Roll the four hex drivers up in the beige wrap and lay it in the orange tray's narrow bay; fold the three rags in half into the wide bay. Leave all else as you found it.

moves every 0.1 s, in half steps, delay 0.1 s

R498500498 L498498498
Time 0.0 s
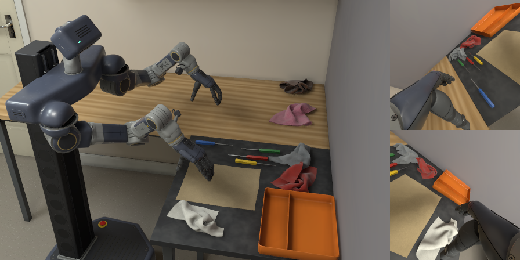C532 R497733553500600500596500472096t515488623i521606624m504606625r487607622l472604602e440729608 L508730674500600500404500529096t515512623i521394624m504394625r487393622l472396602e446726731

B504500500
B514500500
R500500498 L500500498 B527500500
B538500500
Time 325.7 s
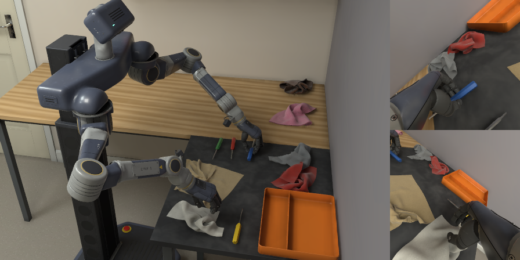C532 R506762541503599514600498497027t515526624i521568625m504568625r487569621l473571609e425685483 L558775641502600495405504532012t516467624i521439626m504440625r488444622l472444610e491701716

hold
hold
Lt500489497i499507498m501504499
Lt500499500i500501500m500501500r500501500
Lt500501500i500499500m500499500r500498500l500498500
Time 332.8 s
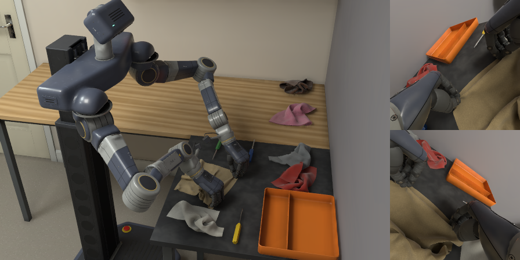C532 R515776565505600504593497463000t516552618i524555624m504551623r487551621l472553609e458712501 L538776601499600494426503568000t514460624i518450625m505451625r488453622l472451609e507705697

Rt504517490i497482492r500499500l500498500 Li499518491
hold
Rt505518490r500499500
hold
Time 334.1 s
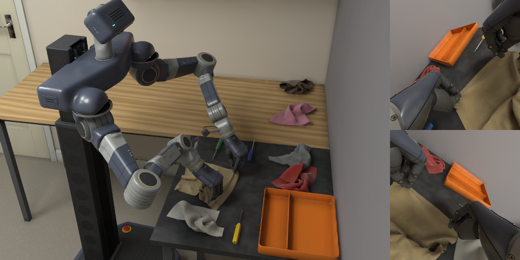C532 R514768565504600503593497464000t515559616i523546622m504548622r487549621l472551609e459708500 L537769602498600495427503568000t515455623i521450626m506452625r488453622l472451609e507699699

R494472506500492500500t505510494 L485472511500492500500e495490508
R494474506500492500500t504505498i498493497m501497499 L485474513500492500500
R496484504500494500500t502497503i499498498m501499500 L491484509
Rt501489506i500502499m500501501 L496494502500498500500
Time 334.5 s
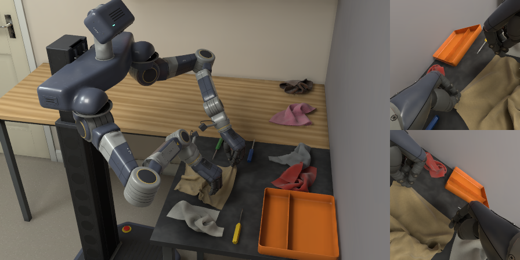C532 R513763566504600504595497469000t514559616i522547623m504548623r487551621l472553609e459705499 L534763605499600494423503564000t515455623i521450626m506452625r488453622l472451609e506696702

Rt500483508i501505500m500503502
Rt499483507i501505501
Ri501505502
Rt498483506m500502501
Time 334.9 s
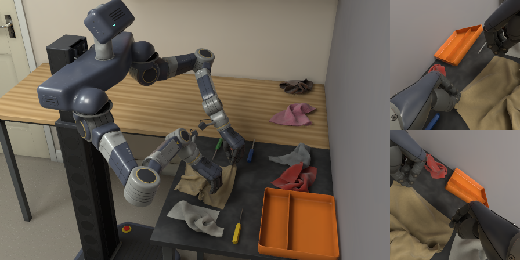C532 R513762566504600504595497470000t514559617i523549622m504549624r487551621l472553609e459705499 L534762605499600494423503564000t515455623i521450626m506452625r488453622l472451609e505696702

R500502500500498500500t498482506i502504502m499503501r500501500l500501500
R508510495500490500500t497476507i502510504m499509502r500507501l499507501
R515518491500484500500t497468507i503518504m498516502r500512500l498513501
R515520493502486498500t496465507i503520504m499516503r501515500l500515500 L498498500
R510520495502492498500t498476504i501514501m501514501r500512500
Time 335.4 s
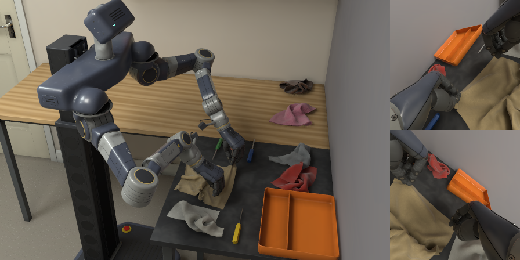C532 R515764566504600504597497475000t514555617i524552624m503552624r487555622l472557610e457704497 L534762605499600494423503564000t515455623i521450626m506452625r488453622l472451609e505696702

R508520497500496500500t501491501r500507500l501507499
R508518499t502498500i498502499m501504499
R506518498t502500500i498500500
R504520498i497500500
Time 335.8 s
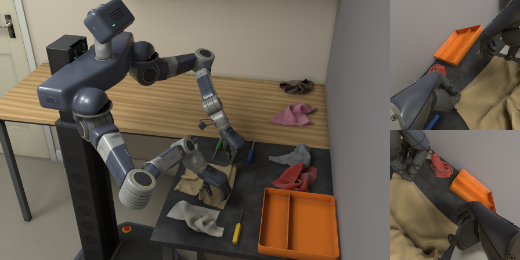C532 R518769564503600505598497480032t512523624i525570626m503569626r487569622l472572609e456706497 L534762605499600494423503564000t515455623i521450626m506452625r488453622l472451609e505696702

R502520498t501500500e504504504
R500516500
Ri499499500
Rt501501500
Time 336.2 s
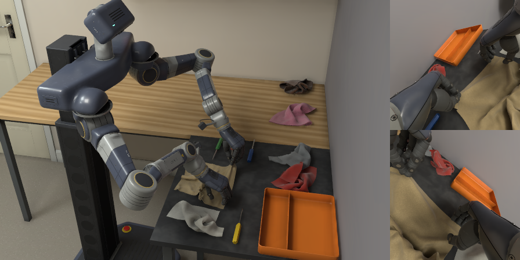C532 R519773564504600504598497480032t513523624i522570626m503570625r487570622l472572609e456707498 L534762605499600494423503564000t515455623i521450626m506452625r488453622l472451609e505696702

Rm501500500
hold
hold
R498506500
R498512500
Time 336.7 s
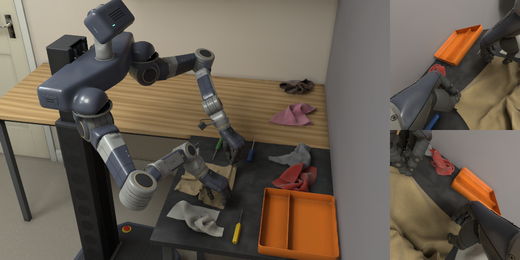C532 R519774564504600505598497480030t514524624i521570626m504570625r487570622l472572609e456708498 L534762605499600494423503564000t515455623i521450626m506452625r488453622l472451609e505696702

R498512500
R498510500500502500500
R498508500
hold
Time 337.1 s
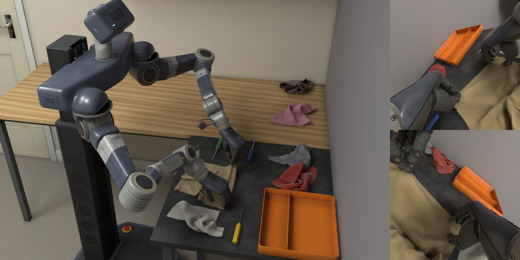C532 R519776564504600505598497480030t514524624i521569626m504570625r487570622l472572609e455709498 L534762605499600494423503564000t515455623i521450626m506452625r488453622l472451609e505696702

Rt501500501
hold
Rt501503501i500494500m500496500r500496500l501495500
Rt501505500i500493500m500495500r500495500
Rt501506500i500493500m500495500r500495500l500495500
Rt501506500i500493500m500495500r500495500l500495500
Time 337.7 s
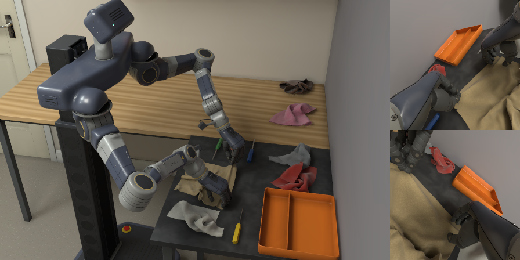C532 R518776564503600505598498480025t514526625i521565626m504566625r487566622l473568609e455709498 L534762605499600494423503564000t515455623i521450626m506452625r488453622l472451609e505696702

Rt500505500i500493500m500495500r500495500l500495500
Rt500506500i500492499m500495500r500495500l500495500
Rt500506500i499492499m500495500r500495500l500495500
Rt500506500i499493500m500495500r500495500l500495500
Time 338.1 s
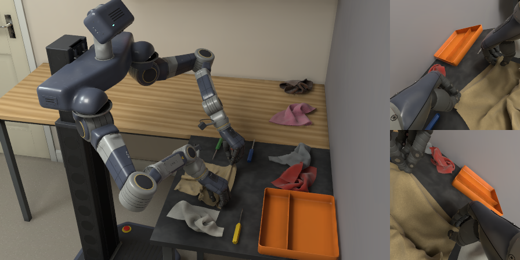C532 R519776564503600505598498480011t515532625i522556626m504560625r487560622l473562609e455709498 L534762605499600494423503564000t515455623i521450626m506452625r488453622l472451609e505696702

Rt500506500i500495500m500495500r500495500l500495500
Rt500506500i500494499m500495500r500495500l500495500
Rt500507500m500495500r500495500l500495500
Rt500502499m500495500r500495500l500495500
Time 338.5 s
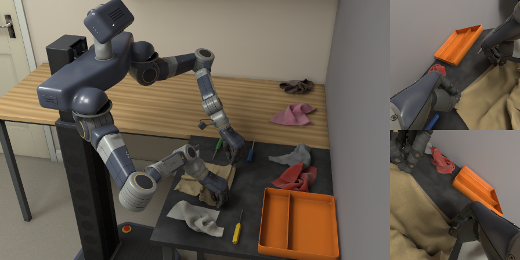C532 R519776564503600505598498480001t515537625i521551626m504555625r487555622l472557609e455709498 L534762605499600494423503564000t515455623i521450626m506452625r488453622l472451609e505696702

Ri500498499m500494499r500495500l500495500
Rt500509497i499496499m500499499
Rt501518495i499493498m500498498
R496506500t502525492i499490496m500497498
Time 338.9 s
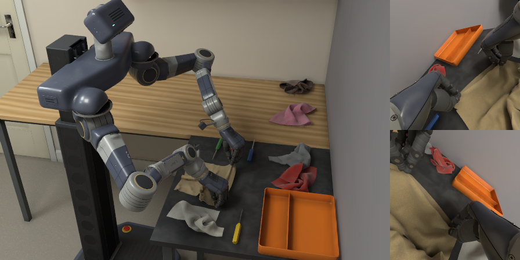C532 R519776564504600505598497479000t515536626i521549625m504550625r487548622l472550609e456709498 L534762605499600494423503564000t515455623i521450626m506452625r488453622l472451609e505696702

Rt503526490i499487495m500495497
Rt503526490
hold
hold
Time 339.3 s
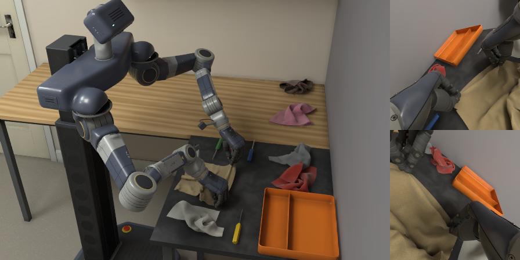C532 R519776564504600505598498480000t515540625i525549625m504551625r487547622l472549609e456710498 L534762605499600494423503564000t515455623i521450626m506452625r488453622l472451609e505696702

Ri495489495
hold
hold
hold
R496492500t504523491
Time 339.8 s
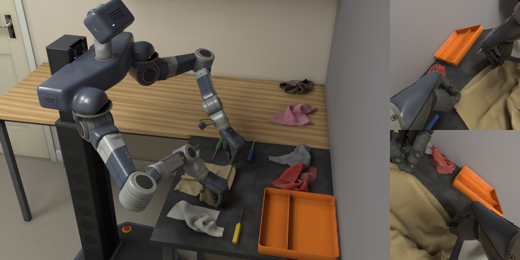C532 R519776565504600505598497480000t513541625i522551626m504551625r487547622l472549609e456710498 L534762605499600494423503564000t515455623i521450626m506452625r488453622l472451609e505696702

R494478500
R494468502500498498500
R494466504i497486494e504478496
R494468504
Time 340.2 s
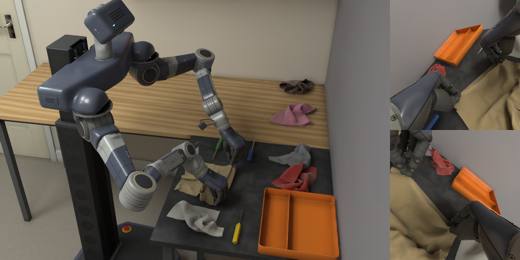C532 R518772565504600505598497480000t513542625i522551626m503552625r487547622l472549609e455708497 L534762605499600494423503564000t515455623i521450626m506452625r488453622l472451609e505696702

R494468504
R494468504
R492470503m501493497
R494482502
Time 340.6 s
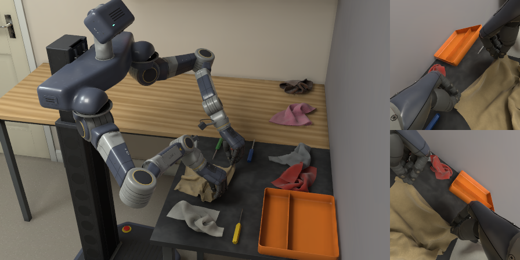C532 R517765565504600505598497480000t512541625i518552626m503552625r487547622l472549609e456704497 L534762605499600494423503564000t515455623i521450626m506452625r488453622l472451609e505696702

hold
R500498500
hold
hold
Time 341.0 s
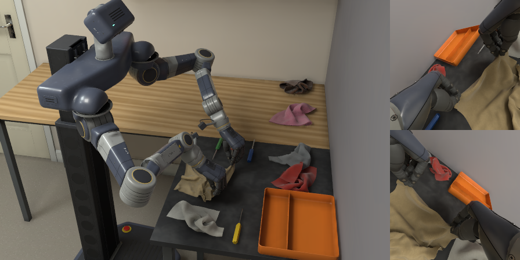C532 R516763565504600505598497480000t512541625i518552626m503552625r487547622l472549609e456703496 L534762605499600494423503564000t515455623i521450626m506452625r488453622l472451609e505696702

hold
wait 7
R490486503 L489488509500494500500
R481474509500498502500 L481478517500488500500
R477472510e506480498 L474474520500486502500
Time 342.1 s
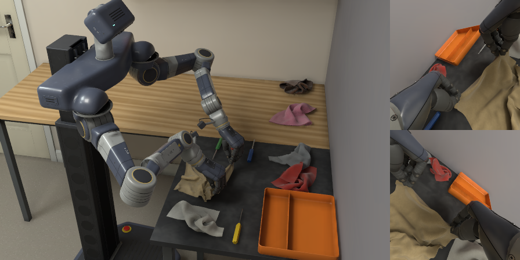C532 R515761566504600505598497480000t512541625i518552626m503552625r487547622l472549609e456703496 L533761606499600494421503561000t515455623i521450626m506452625r488453622l472451609e505696703

R477472512500498502500 L470474522502488502500
R475474512502496504500 L468476522502488502500
R473476512502496504500 L466478520502490504500
R471476512502496504500 L464478519502490504500e493484512
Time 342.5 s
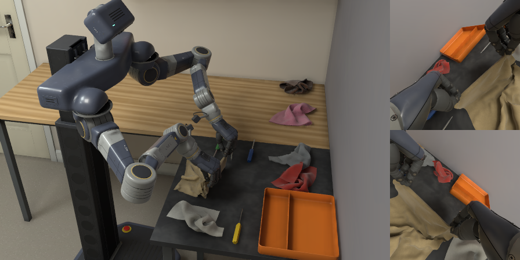C532 R510755569501600505599500483000t512541625i518552626m503552625r487547622l472549609e457699496 L526755611498600494415501553000t515455623i521450626m506452625r488453622l472451609e502695706

R469478514502494506500 L460478523502490504500
R467480516502492506500 L456480523504492506500
R465480515502492506500 L454482525503492508500
R463482517501492508500e504484498 L452482524503494508500
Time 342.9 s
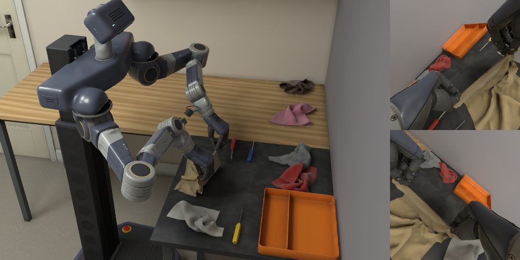C532 R503751572497600507599504488000t512541625i518552626m503552625r487547622l472549609e457698496 L517751616494600496412497548000t515455623i521450626m506452625r488453622l472451609e500692709

R463484515501492510500 L452484522503494508500
R475490510 L469490514e495488508
hold
hold
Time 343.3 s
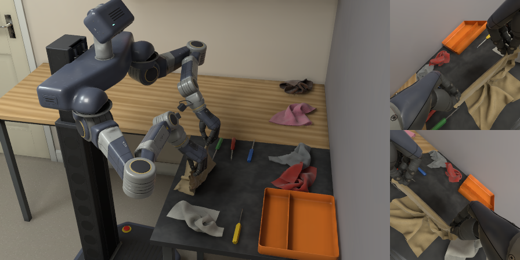C532 R497748575492599507599509492000t512541625i518552626m503552625r487547622l472549609e458695496 L509748619490599497411492544000t515455623i521450626m506452625r488453622l472451609e498690712

L500500500
hold
hold
R498494498 L500496500
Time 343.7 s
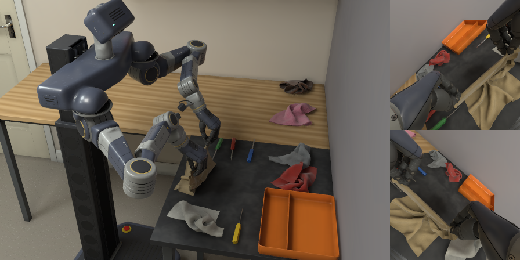C532 R497748575492599507599509492000t512541625i518552626m503552625r487547622l472549609e458695496 L509748619489599497411492544000t515455623i521450626m506452625r488453622l472451609e498690712

R498486498e496490498 L500486500e502484500
R498474498e496476498 L500474500e502472500
R498464498e496464498 L500464500e500462500
R498454500500500500500e498454498 L498454500e500454500
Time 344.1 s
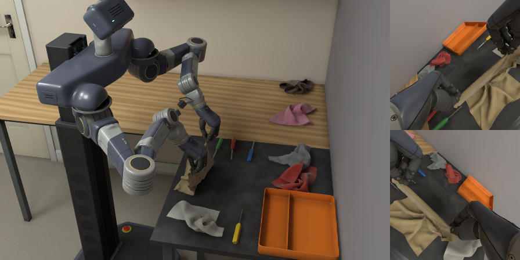C532 R497744575492599508599509492000t512541625i518552626m503552625r487547622l472549609e458692496 L509744619489599497411492544000t515455623i521450626m506452625r488453622l472451609e498686712

R500446500e498450498 L500446500e500448500
R500442498e498450498 L500442500e500448500
R498446498e498452498 L500446500e500452500
R498454498e498454498 L498454500e500454500
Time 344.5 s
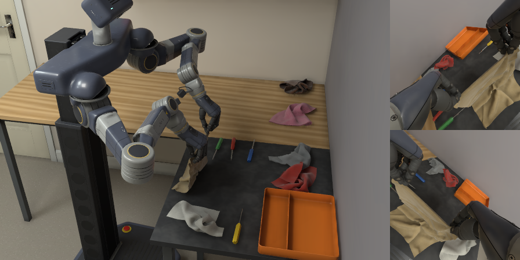C532 R497731575492599508599509492000t512541625i518552626m503552625r487547622l472549609e458681496 L509732619489599497411492544000t515455623i521450626m506452625r488453622l472451609e498675712

R498456500e498456498 L498454502e500454500
R498456500e498456498 L500456502e500456500
R498456500e498456498 L500456500e500456500
R498456498e498456498 L498456500e502456498
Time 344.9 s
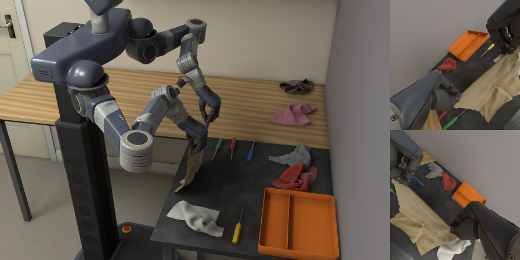C532 R497722575492599508599509492000t512541625i518552626m503552625r487547622l472549609e458671496 L509722619489599497411492544000t515455623i521450626m506452625r488453622l472451609e498665712

R498458498e498458498 L498458500e500458500
R498458498e498458498 L500458500e500458500
R498460500e498458498 L500458500e500458500
R498460500e498458498 L498460502e500458500
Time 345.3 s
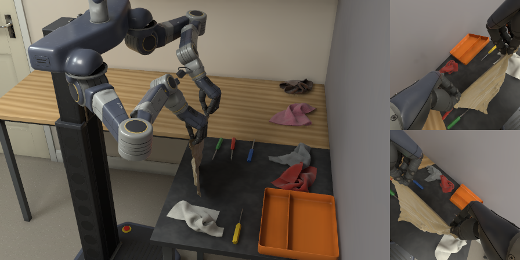C532 R497712575492599508599509492000t512541625i518552626m503552625r487547622l472549609e458662496 L510712619489599497411492544000t515455623i521450626m506452625r488453622l472451609e498656712

R498464500e498460498 L498466502e500462500
R498474498e496470498 L500474500e500470500
R498488498e496486496 L500486500
hold
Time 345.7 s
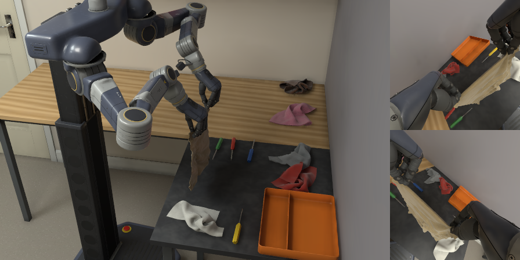C532 R497705575492599508599509492000t512541625i518552626m503552625r487547622l472549609e458653496 L510705619489599497411492544000t515455623i521450626m506452625r488453622l472451609e498647712

hold
hold
hold
hold
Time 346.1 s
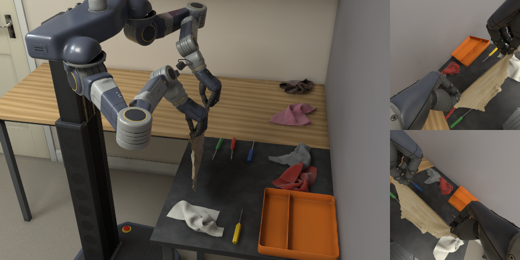C532 R497706575492599508599509492000t512541625i518552626m503552625r487547622l472549609e458653496 L510706619489599497411492544000t515455623i521450626m506452625r488453622l472451609e498647712

R484498503500498500500 L484500505502500502500
R471498508502498502500 L469500512502498504500
R467500510502498502500 L463498513
R467500510500498502500 L465498513502498502500
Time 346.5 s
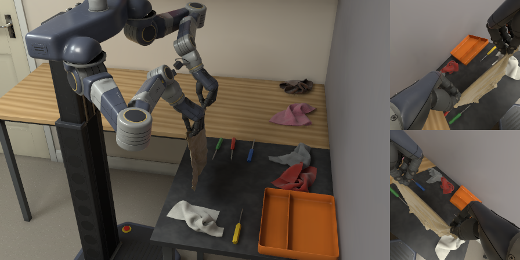C532 R494705576491599509599510493000t512541625i518552626m503552625r487547622l472549609e457653496 L506705621488599497411490543000t515455623i521450626m506452625r488453622l472451609e497647712

R467498508500498504500 L465500513502498504500
R467498508502498504500e502498502 L465500513502498504500e494496506
R467500508502498502500e502496502 L465500513502498504500e496494504
R467500508500498502500 L469500512502498502500
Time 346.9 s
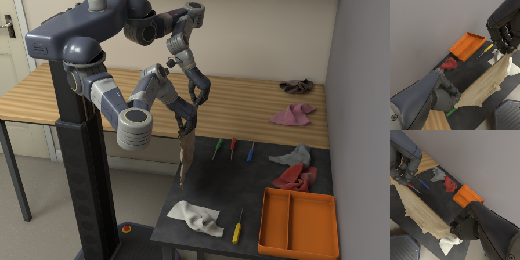C532 R487705578488599509599512495000t512541625i518552626m503552625r487547622l472549609e458654496 L498705623485599498410488542000t515455623i521450626m506452625r488453622l472451609e496647713

R480500504500498502500 L479500508
hold
R496500498
hold
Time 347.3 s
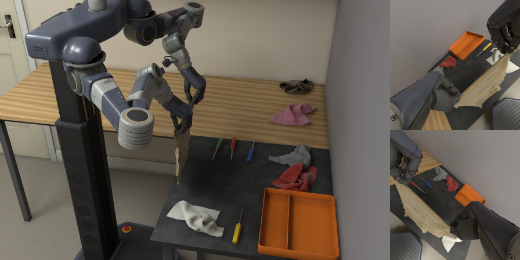C532 R484705579487599509599513496000t512541625i518552626m503552625r487547622l472549609e459654497 L494705625485599498410487542000t515455623i521450626m506452625r488453622l472451609e495648714

hold
hold
hold
hold
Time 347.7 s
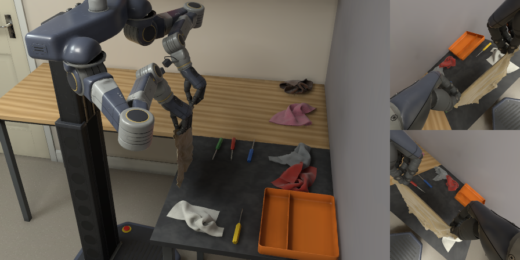C532 R484705579487599509599513496000t512541625i518552626m504552625r487547622l472549609e459654497 L495705625484599498410487542000t515455623i521450626m506452625r488453622l472451609e495648714

hold
hold
hold
hold
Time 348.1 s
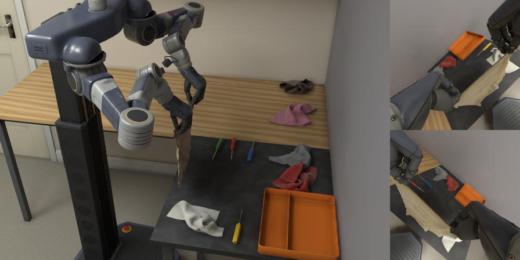C532 R484705579487599509599513496000t512541625i518552626m504552625r487547622l472549609e459654497 L495705625484599498410487542000t515455623i521450626m506452625r488453622l472451609e495647714

hold
hold
hold
hold
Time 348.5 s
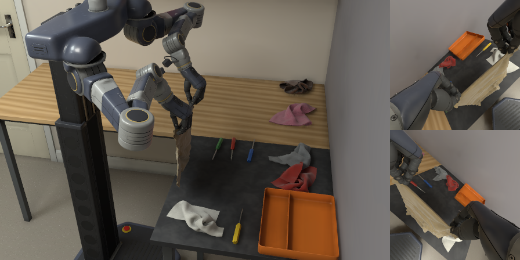C532 R484705579487599509599513496000t512541625i518552626m504552625r487547622l472549609e459654497 L495705625484599498410487542000t515455623i521450626m506452625r488453622l472451609e495647714

hold
hold
R484516497500500506500 L486514501502498504500
R474530496499500508500 L478528500503498508500
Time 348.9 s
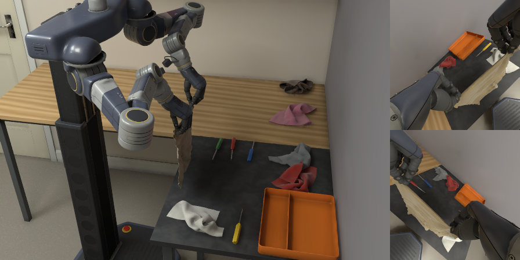C532 R483706579487599509599514496000t512541625i518552626m504552625r487547622l472549609e459654497 L494706625484599498410486541000t515455623i521450626m506452625r488453622l472451609e495647714

R492536493 L496536498502500504500
R521536490500502498500 L521536494500500498500
R541536485498502494500 L541536491498500494500
R549536484497500492500e490504495 L551538490499500492500e502512496
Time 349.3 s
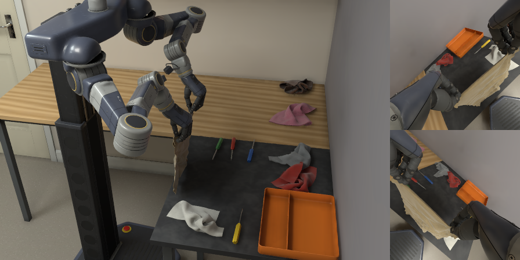C532 R484713578485598510599515496000t512541625i518552626m504552625r487547622l472549609e456658496 L495713623482598498410484541000t515455623i521450626m506452625r488453622l472451609e496652713

R549538486499500492500e492506497 L551540490499500492500
R547540486498500494500e494512500 L549540492499500492500
R543542485498500494500e496514502 L547540492499500492500
R543542485497500492500 L545540491501500492500
